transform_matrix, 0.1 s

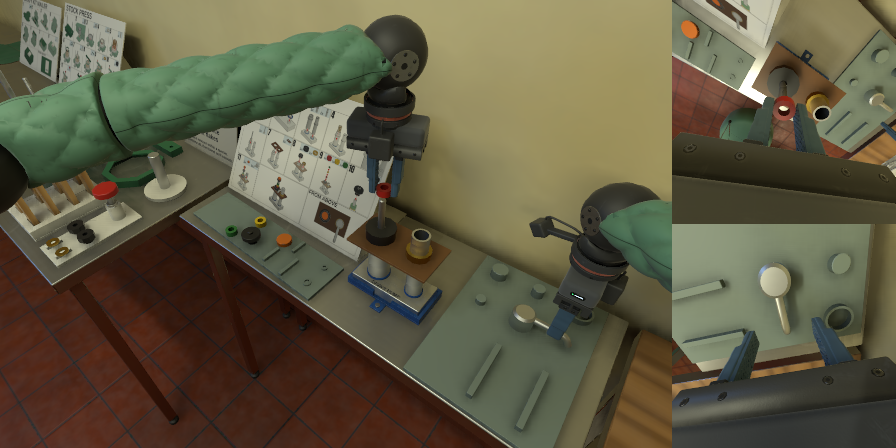R 741 -647 79, 0 0 -100, 86 -50 0, 65. L 837 -347 237, 0 0 -100, -19 -98 0, 25. Base. Camera 310 -368 637, 72 14 -68, 16 -99 -3
right matrix: 0.502 0.865 -0.002 0.741 0.865 -0.502 -0.002 -0.647 -0.002 0.000 -1.000 0.079; gripper: 0.065
left matrix: 0.982 -0.188 0.004 0.837 -0.188 -0.982 -0.001 -0.347 0.004 0.001 -1.000 0.237; gripper: 0.025
base: 0.000 0.000 0.000

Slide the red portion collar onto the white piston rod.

right matrix: 0.502 0.865 -0.002 0.742 0.865 -0.502 -0.002 -0.647 -0.003 -0.001 -1.000 0.079
left matrix: 0.982 -0.188 0.004 0.838 -0.188 -0.982 -0.001 -0.346 0.004 0.001 -1.000 0.226; gripper: 0.021
